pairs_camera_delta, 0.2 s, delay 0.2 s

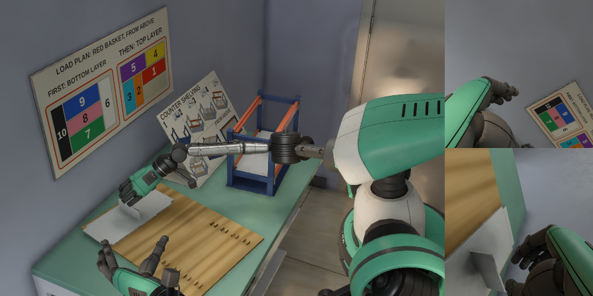R -287 161 1602, -57 45 69, -51 47 -72, 22, tips 15 29 124, 21 66 125, 4 65 125, -12 66 121, -28 68 109. L -174 191 995, -7 -57 82, 99 -10 1, 96, tips 15 12 123, 21 -106 124, 4 -106 125, -13 -107 122, -28 -104 102. Base. Camera 1886, -2 -84 -54

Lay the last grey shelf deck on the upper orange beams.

R: position x=-14 y=+14 z=+21 grip=+1 thumb thumb_x=+0 thumb_y=+0 thumb_z=+0 index index_x=+0 index_y=+0 index_z=+0 middle middle_x=+0 middle_y=+0 middle_z=+0 little little_x=+0 little_y=+0 little_z=+0 | L: position x=+0 y=+0 z=+0 | base forward=+0 left=+0 turn_left=+0.0
